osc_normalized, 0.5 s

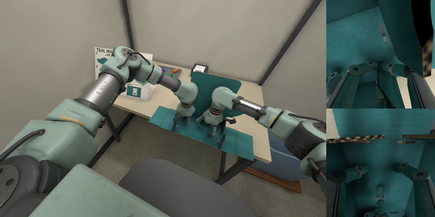R 547 -22 18, 0 0 -100, -87 49 0, 56, tips 0 -36 147, 31 18 147, -32 17 147. L 564 114 15, 16 0 -99, -25 97 -4, 0, tips 0 10 142, 6 -3 143, -4 -3 141. Base. Camera 92 34 593, 62 29 -73, 42 -91 0

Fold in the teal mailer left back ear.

[-0.005, -0.002, 0.235, 0.000, 0.000, 0.000, 0.54, 0.000, 0.067, -0.022, -0.096, -0.025, -0.035, 0.130, -0.097, -0.038, 0.001, 0.001, -0.002, 0.000, 0.000, 0.000, 0.90, 0.000, 0.000, 0.000, 0.000, 0.000, 0.000, 0.000, 0.000, 0.000, 0.000, 0.000, 0.000]
